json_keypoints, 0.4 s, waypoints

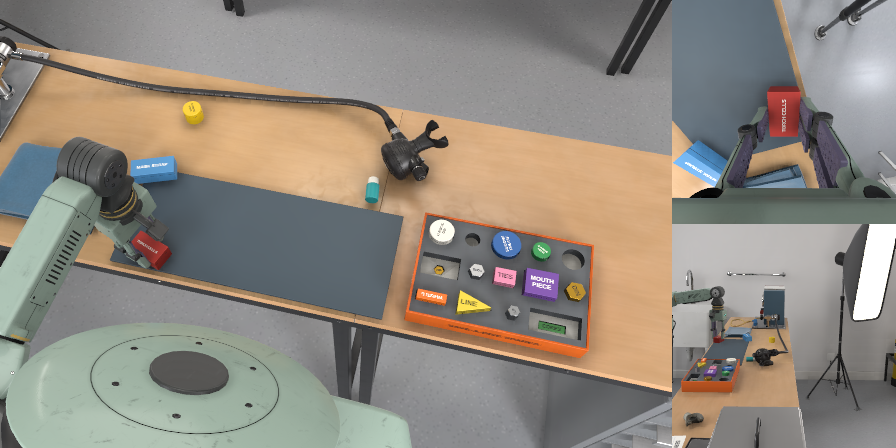R 465 294 44, 0 0 -100, -94 34 0, 37. Camera 88 -147 1000, 45 12 -89, 22 -98 -2
{"arm": {"points": [465.0, 294.2, 163.6, 492.2, 284.2, 43.6, 438.0, 303.6, 43.5]}}

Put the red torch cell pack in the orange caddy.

{"arm": {"points": [464.9, 294.2, 169.6, 487.5, 285.9, 49.7, 442.7, 301.9, 49.6]}}
